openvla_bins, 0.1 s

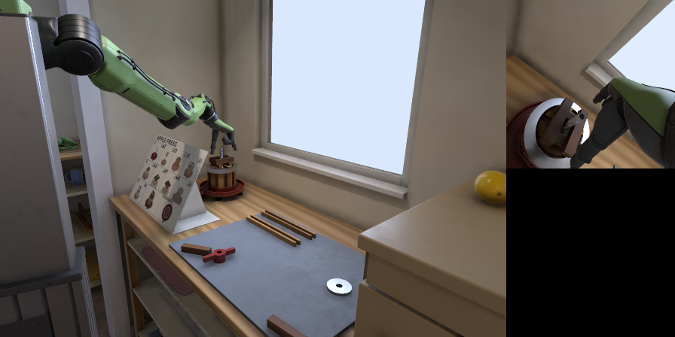R -123 -79 1413, 6 98 20, 80 -16 57, 69, tips 15 -11 124, 15 104 124, 6 43 74, -10 40 66. Camera 529, 0 -96 -28

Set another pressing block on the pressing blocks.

135 129 124 128 131 129 184 128 128 128 128 128 128 128 128 128 128 128 128
